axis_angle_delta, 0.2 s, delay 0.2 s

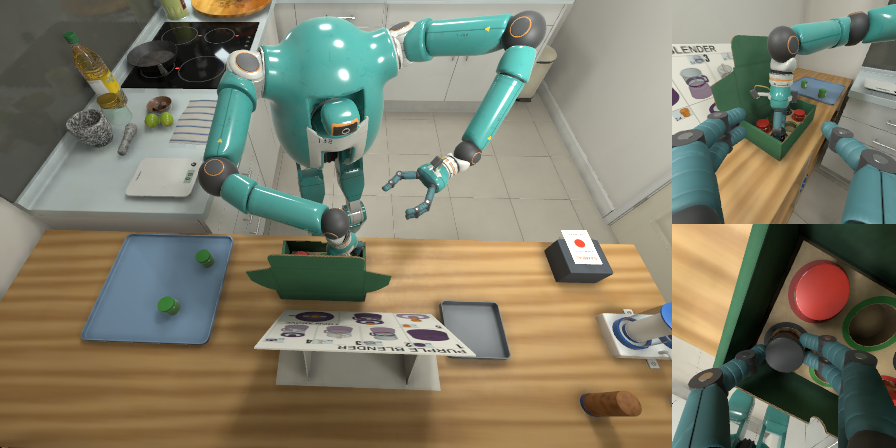R 490 -64 51, -4 15 -99, 24 -96 -16, 36, tips 0 -27 145, 12 25 146, -12 27 146. L 429 95 218, 30 -93 -21, -95 -30 1, 84, tips 0 51 145, 12 -50 146, -12 -50 147. Base. Camera 872 -180 882, -52 12 -85, 24 97 -1

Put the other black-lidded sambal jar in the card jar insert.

right position: 0.0 0.0 0.0; gripper: 4.3; thumb: 0.0 -0.3 0.0; index: 0.0 0.4 0.0; middle: 0.0 0.5 0.0
left position: 0.0 0.0 0.0; gripper: 8.4; thumb: 0.0 0.0 0.0; index: 0.0 0.0 0.0; middle: 0.0 0.0 0.1
